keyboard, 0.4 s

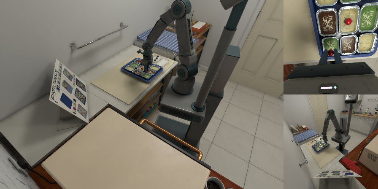R 66 784 1122, 0 100 1, 58 -1 81, 20. Base. Camera 872, 2 69 73, 100 -3 0

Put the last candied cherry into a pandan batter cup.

> a1 f35 w1 x3
